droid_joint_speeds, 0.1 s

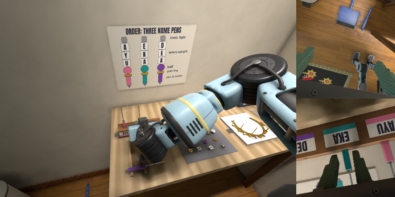R joints 134 23 -123 120 26 -82 -59, 576 -106 67, 86 -6 -51, 8 100 1, 26. L joints -1 125 43 98 119 -89 30, 489 381 245, 0 0 -100, 0 -100 0, 110. Torso joints 329. Base. Head -18 36. Camera 222 -27 465, 77 -25 -59, -31 -95 0

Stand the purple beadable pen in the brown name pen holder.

[0.13, 0.04, 0.19, 0.40, 0.28, -0.34, 0.08, 0.76, 0.01, -0.01, 0.00, 0.01, 0.00, 0.00, 0.01, 0.00, 0.000, 0.000, 0.000, 0.00, 0.00, 0.00]
